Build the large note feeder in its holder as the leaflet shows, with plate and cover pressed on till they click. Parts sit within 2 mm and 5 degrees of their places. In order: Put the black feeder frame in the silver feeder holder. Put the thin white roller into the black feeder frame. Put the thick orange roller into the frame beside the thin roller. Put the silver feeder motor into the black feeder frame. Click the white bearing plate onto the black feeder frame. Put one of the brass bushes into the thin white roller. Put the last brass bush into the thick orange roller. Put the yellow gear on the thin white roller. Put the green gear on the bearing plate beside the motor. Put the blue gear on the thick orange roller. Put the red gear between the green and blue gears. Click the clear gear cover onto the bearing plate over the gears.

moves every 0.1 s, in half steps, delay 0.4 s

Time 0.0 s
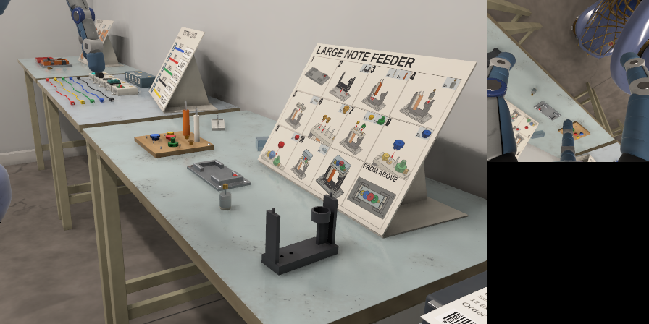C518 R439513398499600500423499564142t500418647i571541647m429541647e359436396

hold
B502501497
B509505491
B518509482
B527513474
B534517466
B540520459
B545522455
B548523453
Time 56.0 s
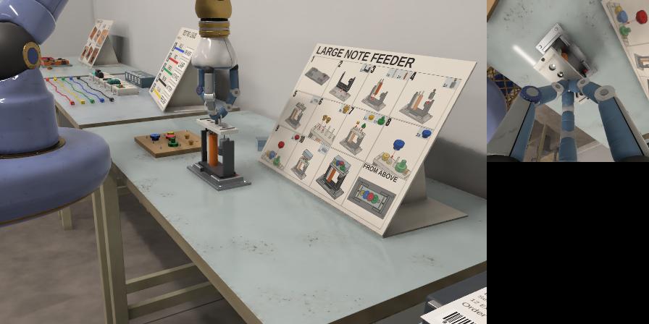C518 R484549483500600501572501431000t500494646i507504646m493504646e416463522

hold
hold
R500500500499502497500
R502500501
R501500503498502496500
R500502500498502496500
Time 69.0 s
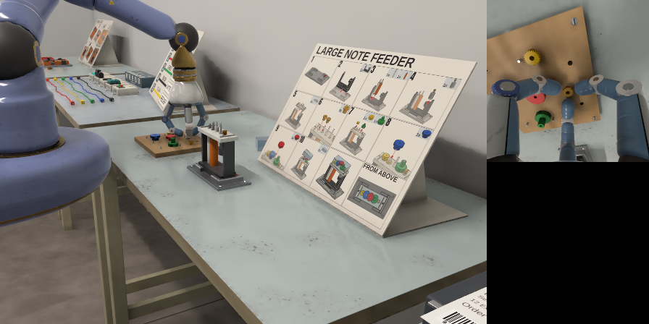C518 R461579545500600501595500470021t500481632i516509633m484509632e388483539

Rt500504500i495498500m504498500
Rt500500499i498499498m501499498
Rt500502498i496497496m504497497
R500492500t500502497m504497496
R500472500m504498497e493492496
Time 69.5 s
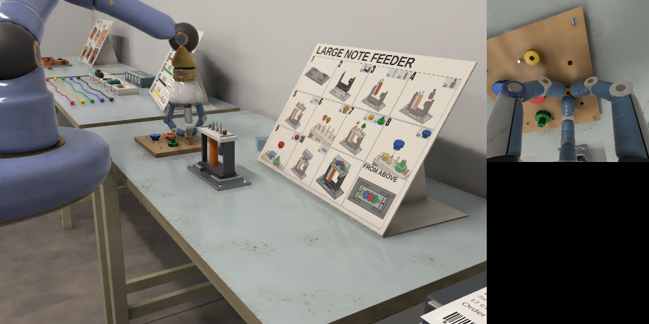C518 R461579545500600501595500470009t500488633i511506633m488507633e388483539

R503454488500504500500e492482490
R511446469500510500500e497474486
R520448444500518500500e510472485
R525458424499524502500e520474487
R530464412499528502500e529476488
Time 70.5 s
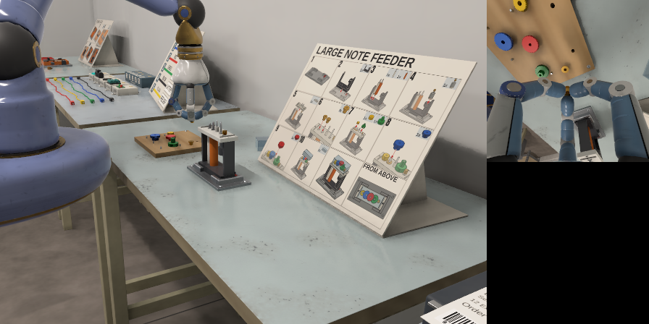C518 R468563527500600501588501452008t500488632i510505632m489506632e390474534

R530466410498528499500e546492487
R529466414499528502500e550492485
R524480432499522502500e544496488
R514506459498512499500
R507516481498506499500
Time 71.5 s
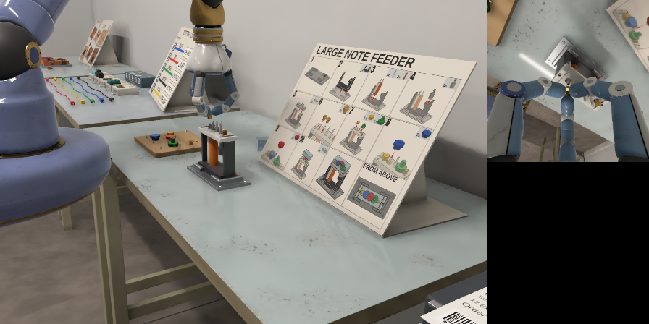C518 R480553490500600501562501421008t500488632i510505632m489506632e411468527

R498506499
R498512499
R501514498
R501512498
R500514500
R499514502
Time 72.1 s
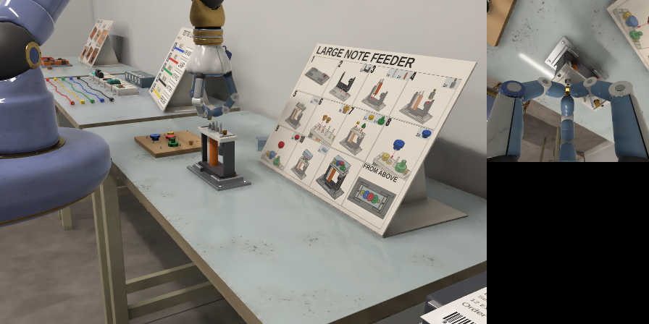C518 R480553490500600501562501421008t500488632i510505632m489506632e411468527

R500516500
R501516498
R500510500
R500504500
hold
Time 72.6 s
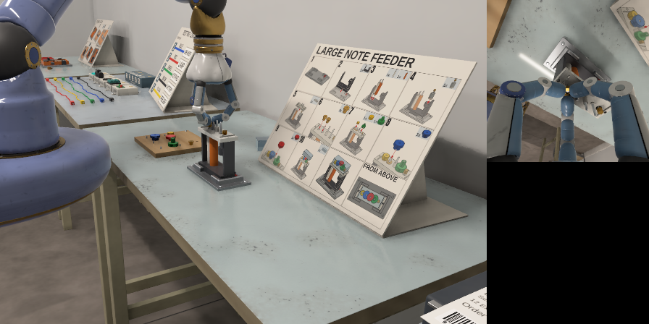C518 R480557490500600501562501421008t500488632i510505632m489506632e413469528

hold
Rt500501500i498498499m502499499
Rt500500501i499500500m501500500
Rt500499500i501501500m499501500
Rt500498500i502501500m498501500
Rt500497500i503501500m497501500
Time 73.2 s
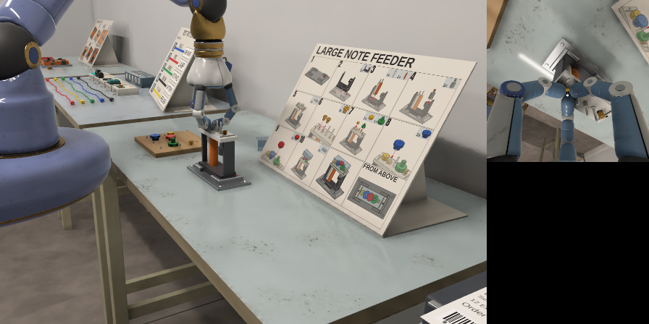C518 R480559490500600501562501421008t500488631i510506632m489506632e414470528

Rt500496501i503502500m497502500
Rt500496501m498501500
Rt500496501
hold
Rt500497501
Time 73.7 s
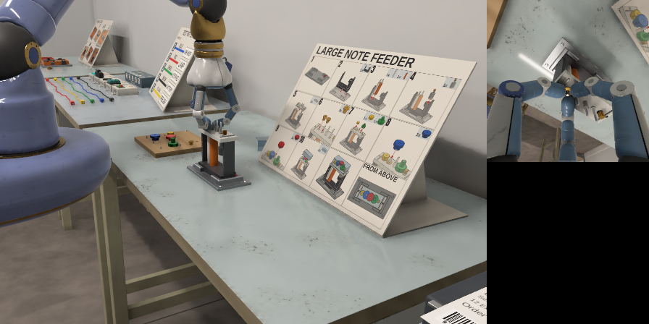C518 R480559490500600501562501421011t500487631i511507633m487507632e414470528

hold
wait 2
R500476500t500499502
R498454503500498500500e481488497
R488454526500492500500t500501501i502501500
R480474554500484500500
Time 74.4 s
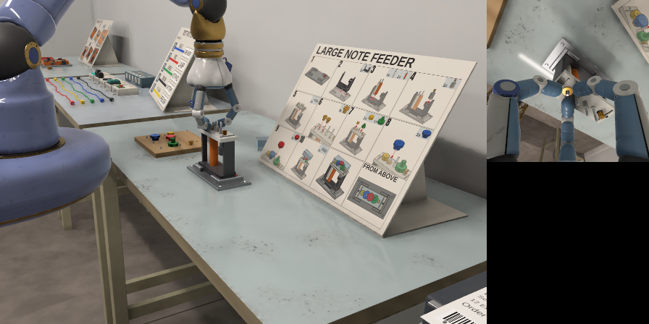C518 R480559490500600501562501421017t500483631i513508632m486508632e414470528

R475510576500476500500m499501500
R469540589499470502500e453518522
R465554594499470502500e453526525
R464556596500470500500e455526521
R467554593503470499500e460524517
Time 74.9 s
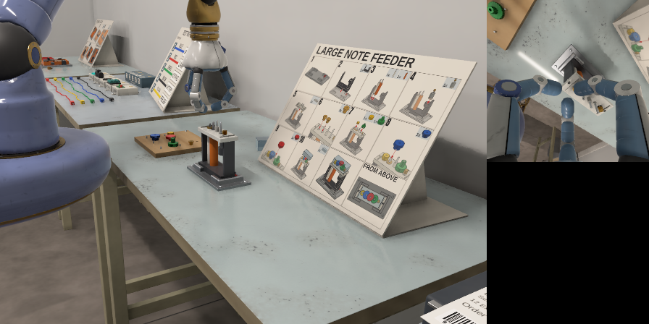C518 R477551498500600501568500427018t500483633i515509632m486508632e406467528

R468552587503472499500e466524516
R475540569502478501500e475520513
R480528549502484501500
R491514525
hold
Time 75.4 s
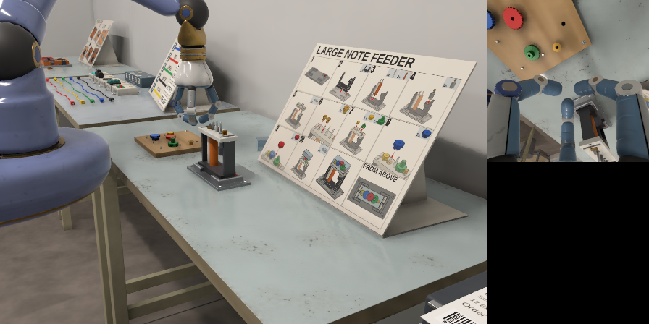C518 R468566522500600500585500448019t500483633i515509633m485509632e394474534

hold
hold
R500512500t500498500i501500500m499501500
R502522501
R503526499
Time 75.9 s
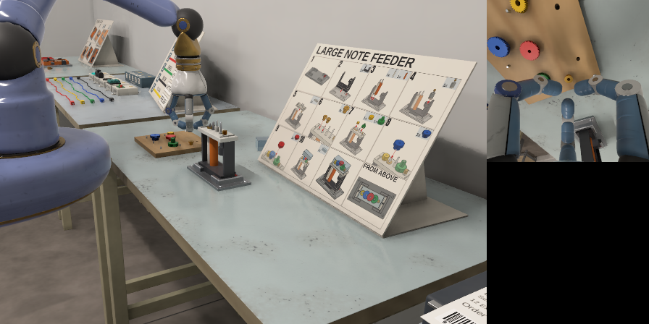C518 R465571531499600500590501457019t500483633i515509633m485509632e390477536

R501524498
R500518500
R500514500
R500514500
R500512500
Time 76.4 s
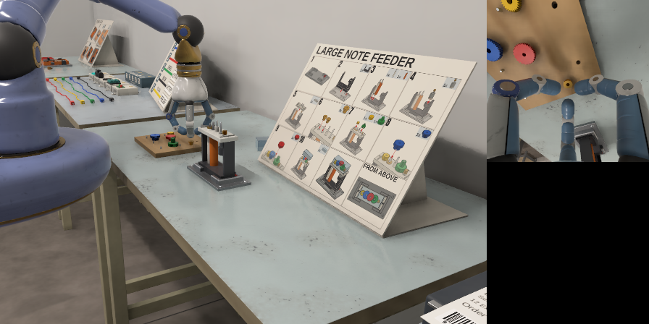C518 R465575531499600500590501456022t500481633i516509633m484510632e392479537

R500508500
R500502500
hold
hold
Rt500503500i497499500m502499500
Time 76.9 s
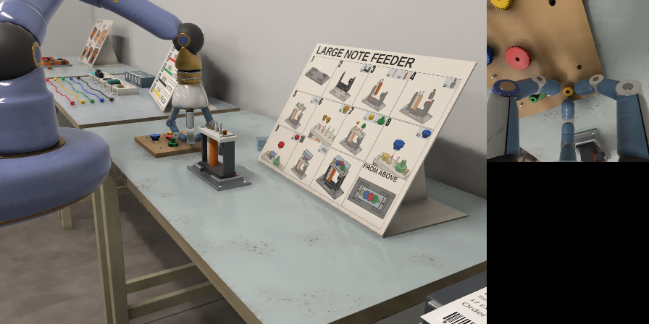C518 R465579531499600500590501456022t500481633i516509633m484510632e393480538

Rt500505500i496498500m504497500
Rt500505500i496498500
Rt500505500i496497500m504497500
Rt500504500i496497500m504498500
Rt500504500i496497500m504498500
Rt500500499i499500500m501500500
Rt500502498i497498497m503498497
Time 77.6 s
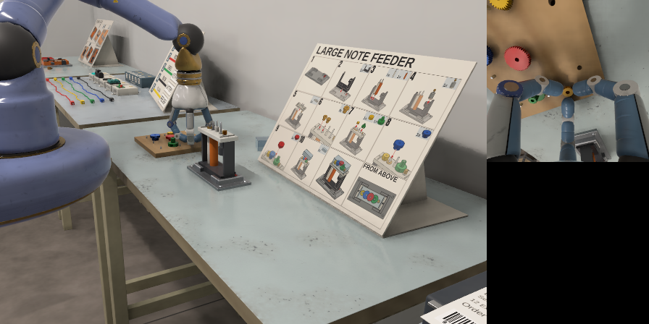C518 R465579531499600500590501456016t500484633i514508633m486508632e393480538

R500498500i495498495m505497496
R500480500i495498496e492494497
R501458498i496498497m504498497e488484492
R503440492e488474485
R505432482500504500500e490468482
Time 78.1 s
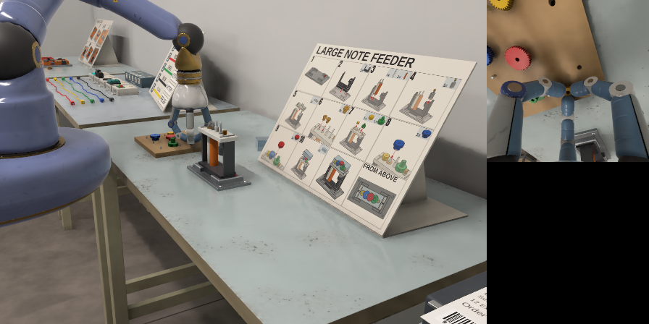C518 R465579531499600500590501456009t500488633i511506633m489506633e393480538

R514428459500512500500t500503498e501466479
R524430437500518500500e516466479
R530434420499522502500e527470480
R533442412499526502500e536474481
R536456404497528501500e546480484
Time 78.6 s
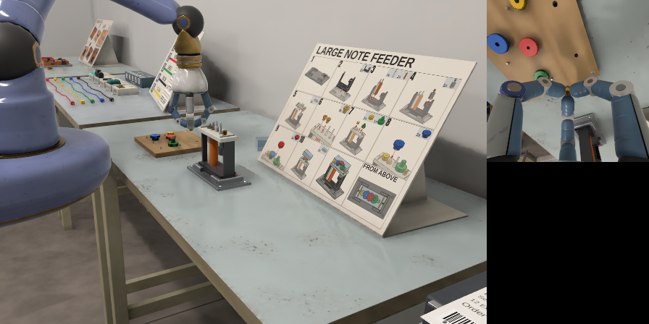C518 R466567530500600501590501455008t500488632i510505632m489506632e391475535

R536470400497530501500e556488486
R538488401497530501500e564494486
R535502406498526499500e566500486
R529506426498520499500e557504489
R519506448500516500500e540506493
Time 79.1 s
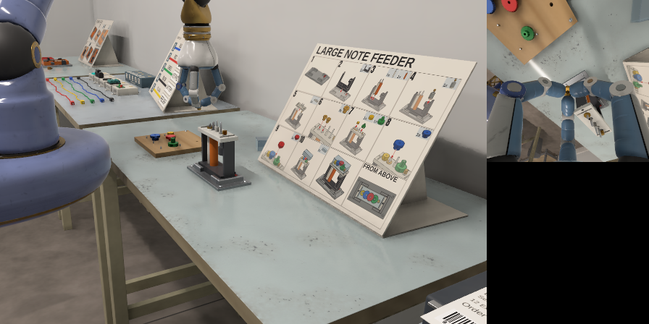C518 R474551509500600501578501438008t500488632i511505632m489506632e398467529

R509504475e521504497
R503502492e504502500
R500500500498500499500e499500502
Ri496499498m503497498
R500500500
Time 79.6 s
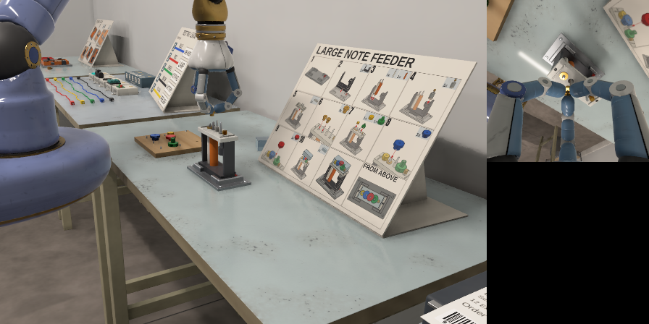C518 R481551488500600501564501423008t500488632i511505632m489506632e414467525

R500504500
R500510500
R500512500t500502498i498499499m502497498
R500512500
R500514500t500502499
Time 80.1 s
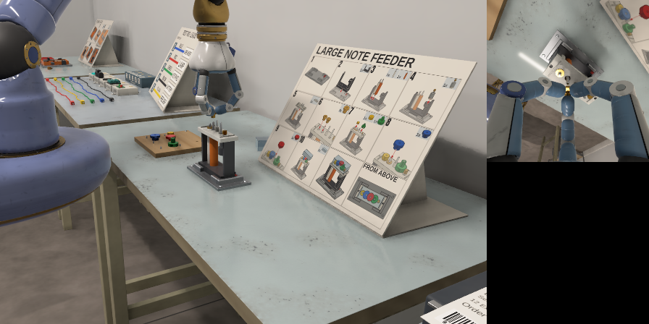C518 R482551486500600501562501422008t500488632i510506632m489506632e414467525

R500516500m502498498
R500516500
R500516500
R500510500
R500504500
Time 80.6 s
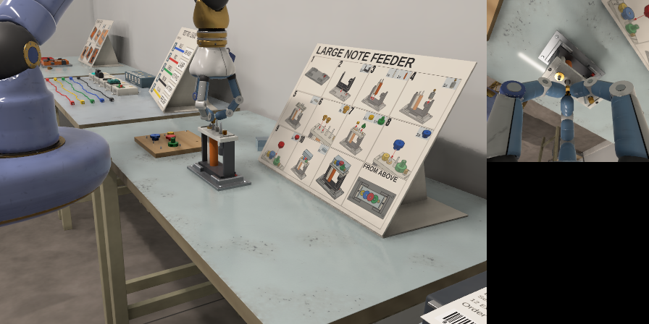C518 R482554486500600501562500422008t500488632i510506632m489505632e415468526

hold
Ri497499498m503499498
hold
Rt500501500i499500500m501500500
Rt500499500i501500500m499500500
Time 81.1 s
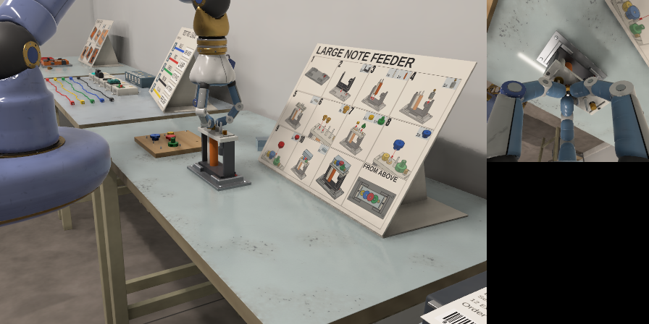C518 R482557486500600501562500422008t500488632i511506633m489505632e416468526

Rt500498500i501501500
Rt500497500i502501500m498501500
Rt500496501i503502500m497502500
Rt500496501i503502500
Rt500496501
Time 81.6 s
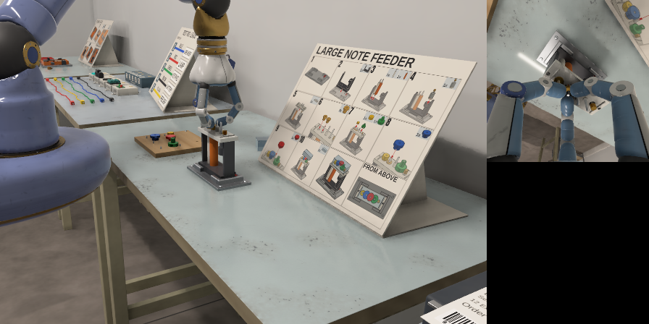C518 R482557486500600501562501422008t500489631i511506633m489506632e416468526

Rt500496501
hold
hold
hold
Rt500498502
hold
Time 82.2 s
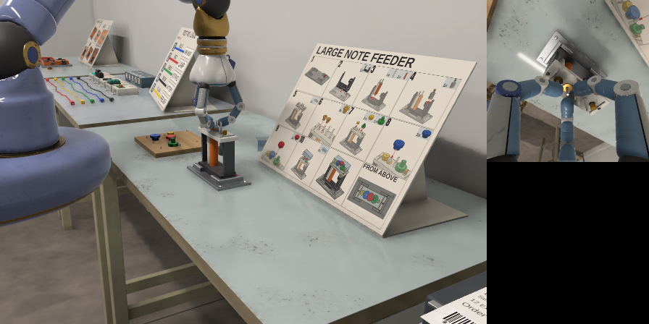C518 R482557486500600501562501422016t500484631i514508633m486507632e416468526

R500488500
R500468500
R492458516t500501500i501500500e473492502
R479460544500498500500e450496511
R465474573m499501501e433502519
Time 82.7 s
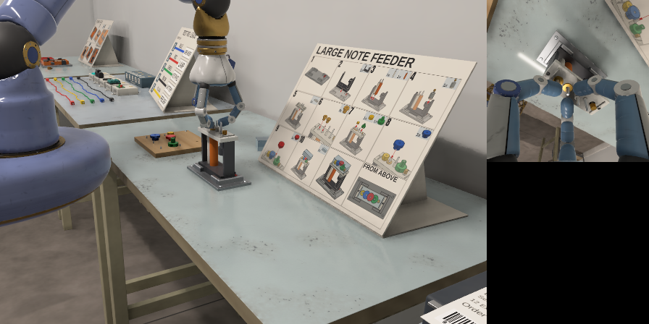C518 R482557486500600501562501422017t500483631i514508633m485507632e416468526

R458490587499496502500e427508522
R457502593e428514520
R456510595502496501500m500501500e430518517
R454518594502494501500e434520514
R454524594e441522514
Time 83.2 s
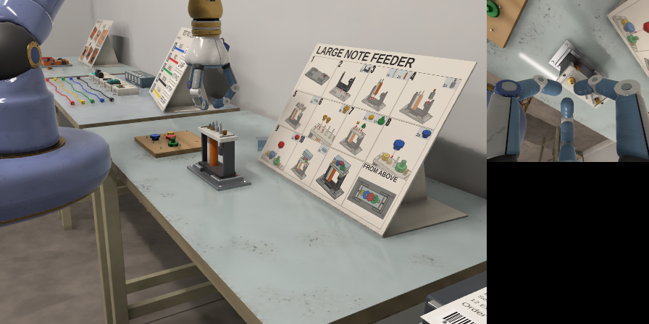C518 R478549495500600501563500422018t500483633i515508633m485507632e406467528

R457530593502496501500e445526515
R458536592502496501500e452528512
R458542587502496501500e457530511
R460546584502496501500e464532512
R460550581503496499500e468534513
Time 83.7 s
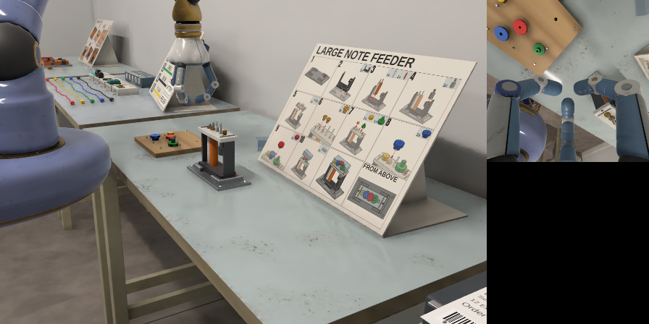C518 R466552520500600500566500425019t500483633i515508633m485509633e388472533

R462550578503496499500e474534512
R469544566
R479532548502498501500
R486520529
hold
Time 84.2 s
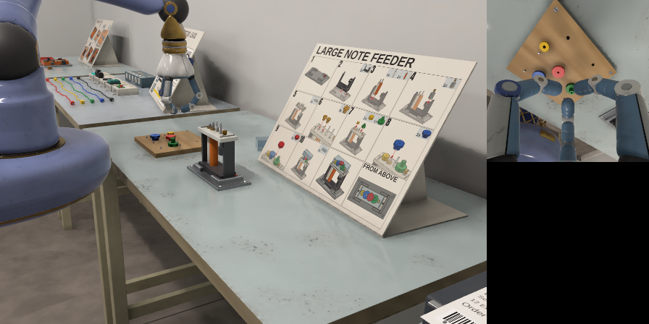C518 R456562541499600500568500427019t500483633i515508633m485509633e377481536

hold
hold
R500510500t500497500i502502500m497501500
R500522500
R501528498501500498500t500497500
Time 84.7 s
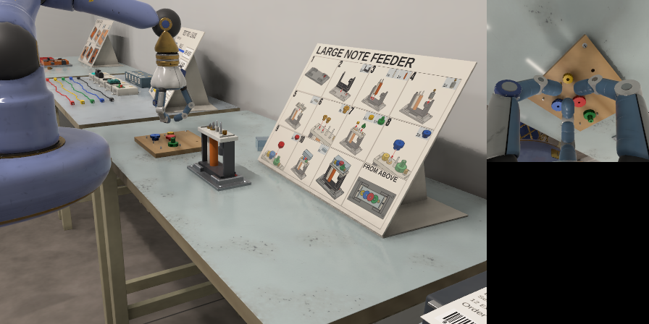C518 R449571554499600500570500428019t500483633i515508633m485509633e373486538

R501524498m499501500
R498520499e500512504
R498516499e500512504
R500514500e500512504
R500512500
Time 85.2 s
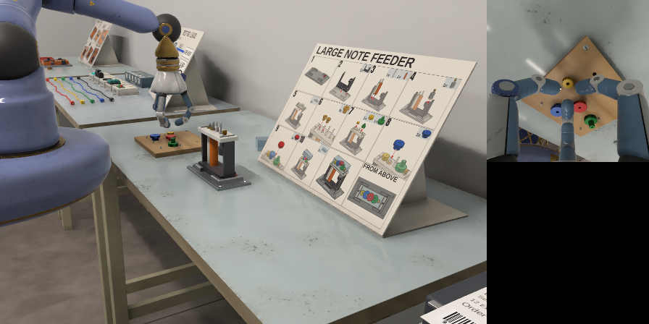C518 R449575554500600500569501428024t500480633i517510633m483510633e374488539

hold
R500502500
hold
hold
Rt500503500i497498500m502499500
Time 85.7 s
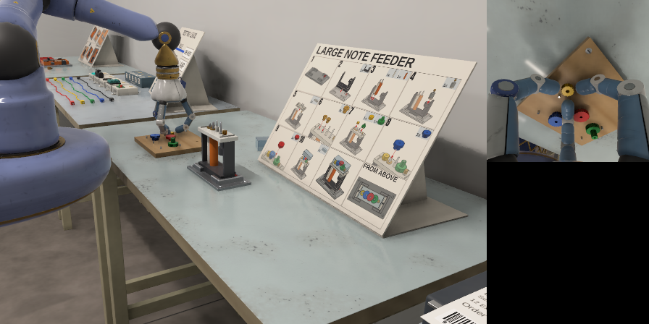C518 R449579554500600501569501428025t500480633i517510633m482510633e374490540

Rt500505500i496497500m504497500
Rt500505500i496497500
Rt500504500i495497500m504497500
Rt500504500i495497500m505498500
Rt500504500i495497500m505498500
Rt500504500i495497500m505498500
Rt500501499i497499498m502499498
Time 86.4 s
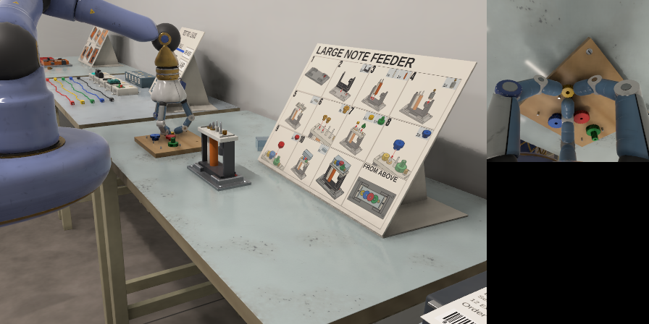C518 R449580554500600501570501428017t500484633i514508633m485508633e374491540

Rt500502497i495497495m505497495
hold
R500498500i496498496m504498497
R500480500i496498497
R502462497
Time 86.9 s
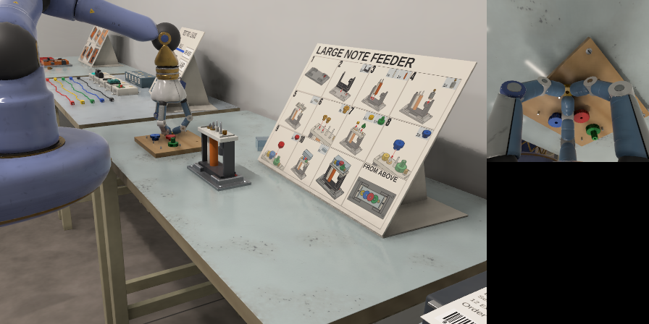C518 R449579554500600501569501428010t500487633i511506634m488507634e374490540

R510450478
R521448456e511472490
R533456433500504500500e522474492
R541466417e532474494
R544470409499504502500e541472495
R542470408497504501500e545474493
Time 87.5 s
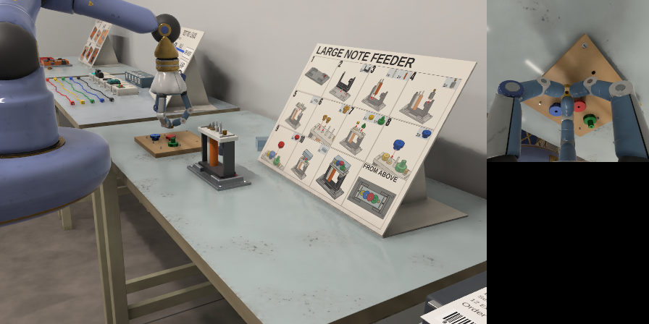C518 R450573553500600501570501428010t500486632i510505632m488506632e374486538

R544470409497504501500e548474493
R544470409498504499500e553476491
R545470408498506499500e554476490
R544470409e558478487
R542470408497504501500e562480485
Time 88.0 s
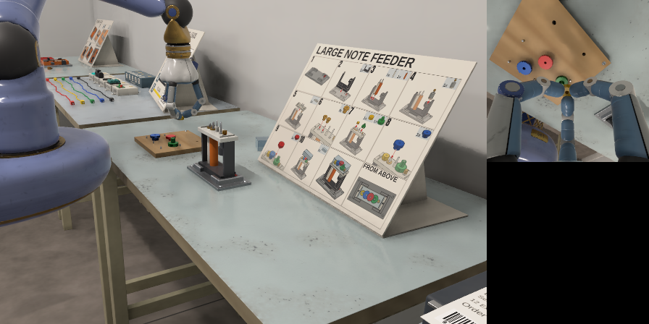C518 R460563532500600501567501426010t500486632i510505632m489506632e382478536

R544470409497504501500e564480482
R542472413498504499500e563482479
R538476422498504499500e559486479
R526494445e545496486
R514514471500502500500
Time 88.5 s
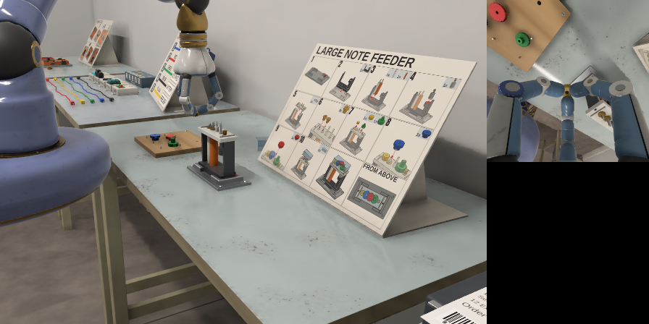C518 R471556510500600501565501424010t500486632i510505632m489506632e398472532

R504514491m503497498
hold
R500500500498500499500
hold
R500502500
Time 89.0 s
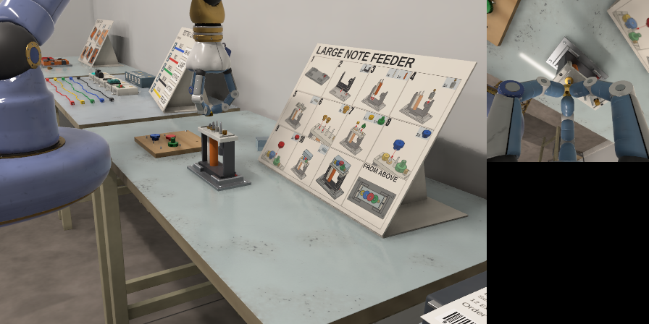C518 R480552491500600501563501422010t500486632i510505632m489506632e411469528

R500506500
R501512498
R503514499
R502514501
R500514500
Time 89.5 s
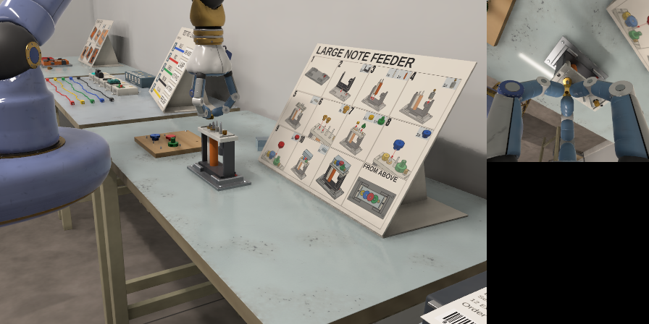C518 R480553490500600501562500422010t500486632i510505632m488506632e412469528

R498514499
hold
R500502500
hold
hold
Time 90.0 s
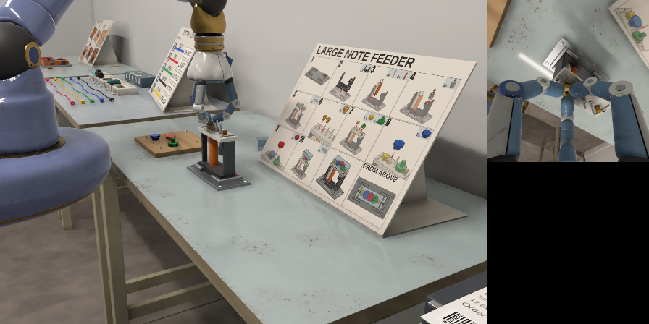C518 R480557490500600500562500422010t500486632i510505632m488506632e413470528

Rt500501499i498499499m502499499
Rt500501500i499500500m501500500
Rt500499500i501501500m499501500
Rt500498500i502501500m498501500
Rt500497500i503502500m497501500
Rt500496500i503502500m497502500
Ri505503500m497502500
hold
Rm498502500
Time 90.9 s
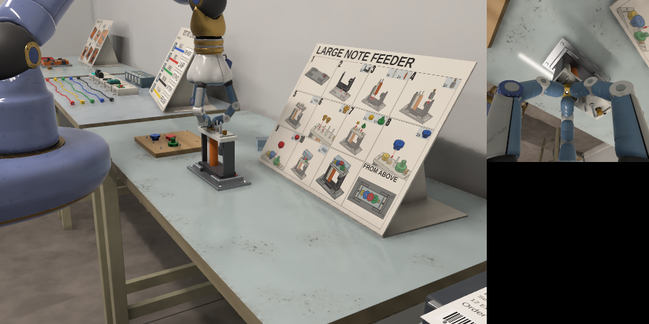C518 R480558490500600500562500422011t500485632i511506632m488506632e413470529

Rt500499501
hold
hold
R499480502
R495462508500496500500
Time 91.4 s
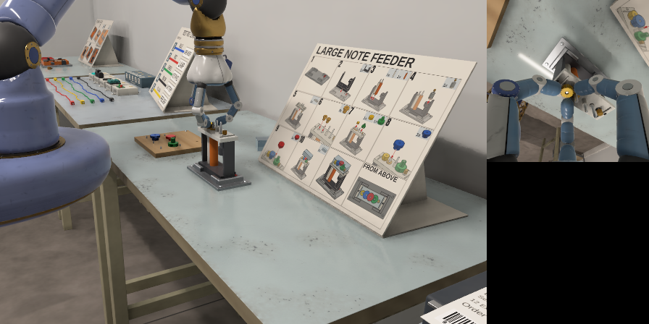C518 R480558490500600500562500422021t500482632i516509632m484509632e413470529

R476460534500486500500e454486501
R458468561499474502500e429490507
R447482578499468502500e417492506
R445494581500466500500e419496505
R444510583502466501500e424502503
R445526581502466501500e434508503
